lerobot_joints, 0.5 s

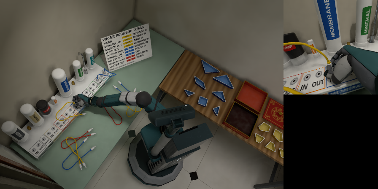R joints -52 38 97 -19 65, 473 594 71, -7 81 -59, 99 10 3, 0, tips 20 34 106, 18 58 108, 6 33 91. Torso joints 480. Base. Camera -260 534 1580, 38 -26 -89, -37 -92 11
{"j1.pos": -52.3, "j2.pos": 38.3, "j3.pos": 97.4, "j4.pos": -18.9, "j5.pos": 64.8, "grip.pos": 0, "thumb_x.pos": 20.2, "thumb_y.pos": 33.7, "thumb_z.pos": 106.1, "index_x.pos": 18.3, "index_y.pos": 57.8, "index_z.pos": 108.0, "middle_x.pos": 5.9, "middle_y.pos": 33.0, "middle_z.pos": 91.0, "t1.pos": 479.8, "forward.pos": 0.0, "left.pos": 0.0, "turn_left.pos": 0.0}

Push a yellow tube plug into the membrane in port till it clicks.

{"j1.pos": -52.3, "j2.pos": 37.8, "j3.pos": 97.2, "j4.pos": -18.2, "j5.pos": 64.9, "grip.pos": 0, "thumb_x.pos": 19.2, "thumb_y.pos": 48.5, "thumb_z.pos": 98.1, "index_x.pos": 22.1, "index_y.pos": 42.1, "index_z.pos": 98.0, "middle_x.pos": 5.8, "middle_y.pos": 33.1, "middle_z.pos": 91.2, "t1.pos": 480.0, "forward.pos": 0.0, "left.pos": 0.0, "turn_left.pos": 0.0}
